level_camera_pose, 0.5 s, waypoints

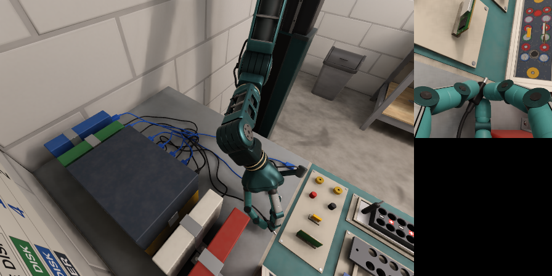R 172 497 146, 22 66 -72, -72 -38 -58, 9, tips 0 -14 152, 8 5 149, -13 8 152. Base. Camera 542, 2 77 64, 100 -3 0
R543624287522566428428462442009t500500500i500500500m500500500 B500500500

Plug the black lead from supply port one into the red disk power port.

R540620291480566427408462491000t500504498m504497498
